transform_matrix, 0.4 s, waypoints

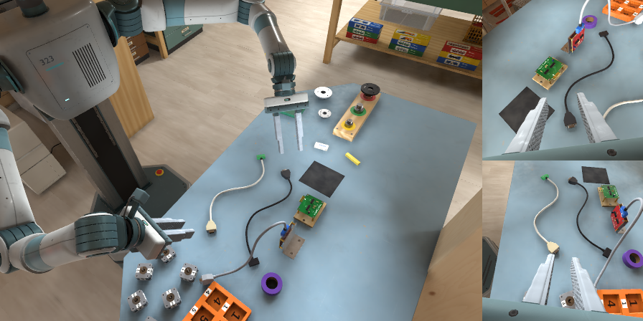R 658 -95 162, 4 61 -79, 100 -7 0, 28. L 700 317 145, 49 -41 -77, -64 -77 0, 50. Camera 1042 -253 887, -45 45 -77, 75 66 -5
right matrix: 0.051 0.998 0.042 0.658 0.787 -0.066 0.613 -0.095 0.615 0.002 -0.789 0.162; gripper: 0.028
left matrix: 0.593 -0.641 0.487 0.700 -0.493 -0.767 -0.410 0.317 0.636 0.003 -0.771 0.145; gripper: 0.050

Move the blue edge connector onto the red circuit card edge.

done
